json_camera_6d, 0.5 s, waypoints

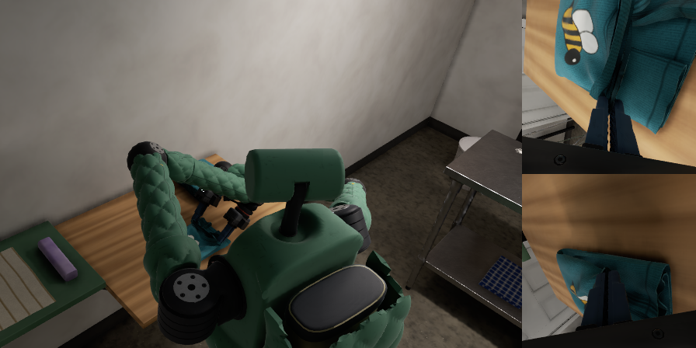R -255 171 1894, -51 86 -5, 40 29 87, 2. L -148 244 1822, -61 79 1, 39 29 87, 5. Camera 2153, 13 -80 -59
{"right": {"position": [-0.255, 0.171, 1.894], "rotation": [-0.761, -0.423, 0.492, 0.400, 0.292, 0.869], "gripper": 0.002}, "left": {"position": [-0.148, 0.244, 1.822], "rotation": [-0.690, -0.538, 0.485, 0.388, 0.291, 0.874], "gripper": 0.005}}

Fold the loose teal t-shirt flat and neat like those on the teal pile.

{"right": {"position": [-0.257, 0.172, 1.893], "rotation": [-0.761, -0.423, 0.492, 0.400, 0.292, 0.869], "gripper": 0.001}, "left": {"position": [-0.148, 0.244, 1.822], "rotation": [-0.689, -0.538, 0.486, 0.389, 0.291, 0.874], "gripper": 0.007}}
